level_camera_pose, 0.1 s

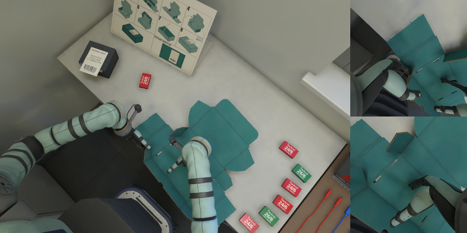R 14 1010 110, -59 69 -42, 56 73 39, 81, tips 13 -11 103, 18 89 104, 3 89 105. L -97 989 176, 73 30 -62, 28 -95 -12, 45, tips 13 -11 104, 18 -68 105, 4 -68 105. Base. Camera 1058, 1 96 29, 100 -1 0
R503752278441569458556573539081t500500500i500500500m500500500 L476747294573530438528405488045t500500500i500500500m500500500 B500500500

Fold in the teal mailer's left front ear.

R503754277440567457555574538081m500508500 L483746290565535432530407480044
